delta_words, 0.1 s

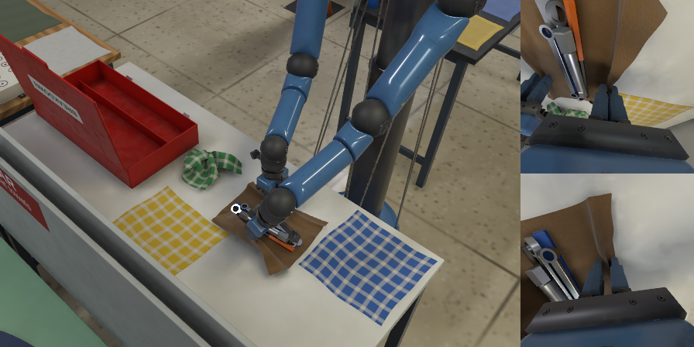R 68 1291 1123, 1 100 0, 67 -1 74, 17. L 12 1230 949, -29 91 29, -67 2 -74, 8. Base. Camera 1305, 2 72 69, 100 -3 0

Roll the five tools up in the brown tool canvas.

R left 2 down 2 near 1 tipaway 0 close 5 L left 1 close 2 B500500500
